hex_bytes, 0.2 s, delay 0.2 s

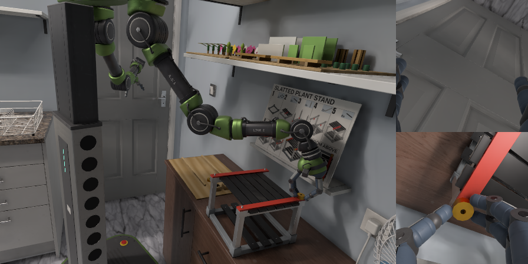R 409 462 773, -7 100 5, -83 -9 56, 21, tips 0 -20 146, 12 18 147, -12 17 147. L -469 360 1946, 1 88 48, -74 33 -59, 126, tips 0 75 145, 12 -74 147, -12 -74 147. Base. Camera 1471, 3 32 95, 100 -8 0

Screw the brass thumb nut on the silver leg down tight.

8048048007DE793D7CF8280083F7E58007C77ED8007C87F7800800800800800800000800800800800800800800800800800800800
